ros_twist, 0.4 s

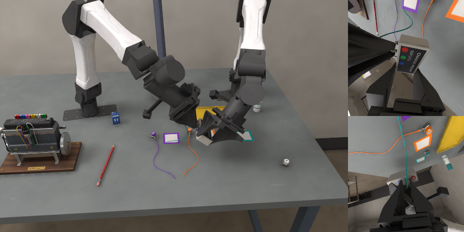R 353 23 114, 16 75 -64, -94 32 14, 17. L 399 49 94, 23 -65 -72, 16 76 -63, 43. Camera 1022 -174 656, -79 16 -59, 21 98 -1

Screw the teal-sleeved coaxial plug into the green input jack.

right_twist: {linear: {x: 0.002, y: 0.005, z: 0.001}, angular: {x: -0.35, y: -1.62, z: 1.39}}
right_gripper: {position: 0.017}
left_twist: {linear: {x: 0.000, y: 0.000, z: 0.000}, angular: {x: 0.00, y: 0.00, z: 0.00}}
left_gripper: {position: 0.033}
